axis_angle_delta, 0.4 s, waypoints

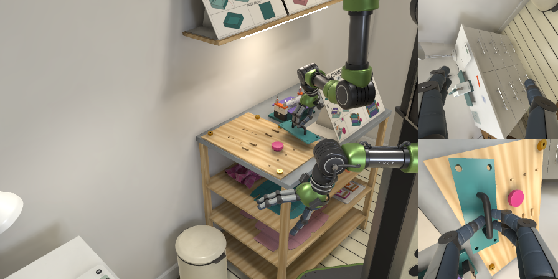R 146 -484 96, 38 17 -91, 83 38 41, 7, tips 0 -12 145, 12 12 146, -12 12 146. L 416 191 198, 76 -7 -65, -64 6 -76, 126, tips 0 75 145, 12 -74 147, -12 -74 147. Base. Camera 657 1027 996, -6 -85 -52, -99 10 -6

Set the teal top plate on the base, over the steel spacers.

right position: 3.5 -7.0 8.2; rotation: -0.09 -0.11 -0.99 27.9; gripper: 0.0; thumb: 0.0 0.9 -0.4; index: 0.0 -0.7 -0.3; middle: 0.0 -0.7 -0.3
left position: 0.0 0.0 0.0; rotation: 0.60 0.80 -0.11 0.1; index: 0.0 0.0 0.0; middle: 0.0 0.0 0.0
base: 0.0 0.0 0.0
